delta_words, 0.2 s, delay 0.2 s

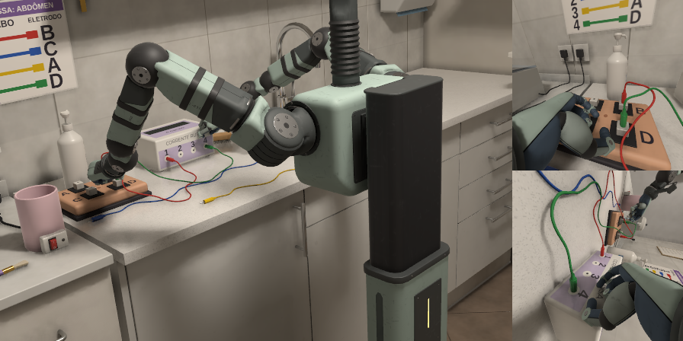R -201 538 1922, -51 69 52, -71 1 -70, 12, tips 13 22 90, 15 58 91, 6 36 59, -9 35 51. L -429 535 1569, 7 68 73, 98 9 -17, 13, tips 15 -21 90, 15 -56 92, 6 -36 59, -8 -35 52. Base. Camera 614, -3 33 94, 100 8 0

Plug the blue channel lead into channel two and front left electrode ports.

R right 25 up 58 near 9 tipnear 2 cw 12 open 1t501500500i500500500m500501502r500499504 L left 9 up 35 near 38 tipnear 8 cw 10 tipleft 9 close 1t500500500i500500500m500500503r500501504 B500500500
